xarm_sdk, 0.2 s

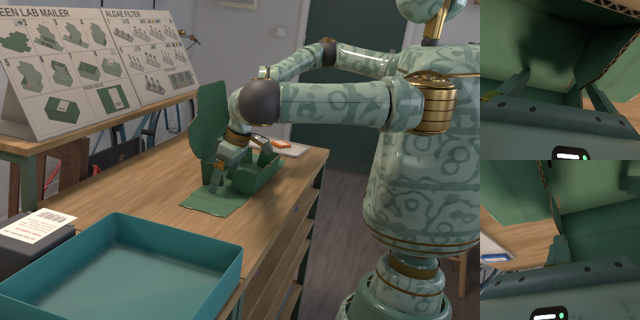R 555 -100 922, 37 -1 -93, 3 100 0, 0. L 521 93 856, 21 -1 -98, 3 100 0, 109. Base. Camera 128 1212 1321, 28 -90 -32, -94 -33 11
right.set_servo_cartesian([555.3, -100.1, 922.5, -179.8, 21.9, 178.5])
right.set_gripper_position(0)
left.set_servo_cartesian([520.6, 92.9, 856.3, -180.0, 12.1, 178.2])
left.set_gripper_position(844)
base.move(0.0, 0.0, 0.0)

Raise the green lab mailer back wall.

right.set_servo_cartesian([543.9, -100.0, 911.9, -179.7, 22.6, 178.5])
left.set_servo_cartesian([520.7, 94.1, 840.9, -180.1, 11.4, 179.1])
left.set_gripper_position(850)
base.move(0.0, -0.1, 0.0)
